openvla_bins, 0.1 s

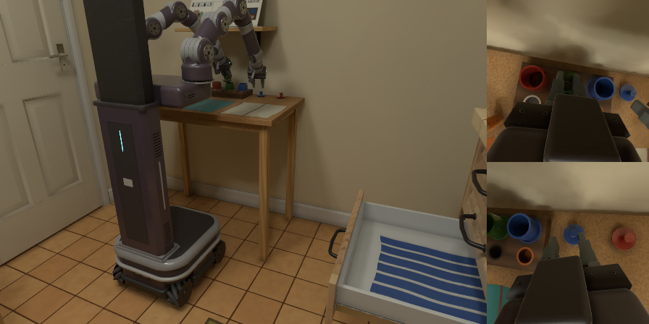R 83 -429 1851, 11 46 88, 98 7 -16, 40. L -90 -499 1939, 28 47 84, 91 16 -40, 19. Base. Camera 1167, -2 -92 -38

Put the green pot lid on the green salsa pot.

131 129 128 128 129 129 107 131 128 128 128 128 128 41 128 128 128
